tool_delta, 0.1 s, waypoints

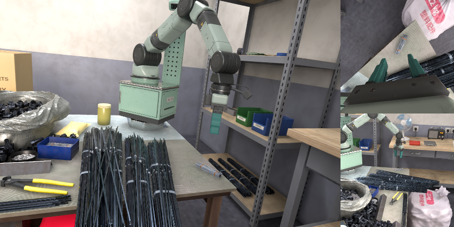R 179 215 746, 0 100 1, -20 0 -98, 56. Camera 375, 2 24 97, 99 -10 0

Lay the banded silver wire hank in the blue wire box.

R501508526499500518496
